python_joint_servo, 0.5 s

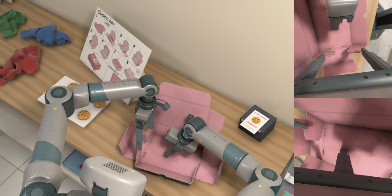R joints 67 23 -81 88 -100 66 -118, 627 23 15, 1 43 -90, -1 -90 -43, 0. L joints 85 25 -92 82 96 -91 -33, 627 120 101, -20 0 -98, -98 1 20, 128. Torso joints 766. Base. Camera -402 -285 1581, 62 24 -75, 33 -94 -2
right.servo_j([1.170, 0.401, -1.416, 1.541, -1.741, 1.146, -2.061])
right.gripper.move(0.000)
left.servo_j([1.486, 0.428, -1.609, 1.437, 1.670, -1.593, -0.574])
left.gripper.move(0.128)
torso.move(0.766)
base.move(0.000, 0.000, 0.000)

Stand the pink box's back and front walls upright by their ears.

right.servo_j([1.156, 0.390, -1.428, 1.513, -1.749, 1.140, -2.073])
left.servo_j([1.456, 0.467, -1.621, 1.549, 1.570, -1.520, -0.500])
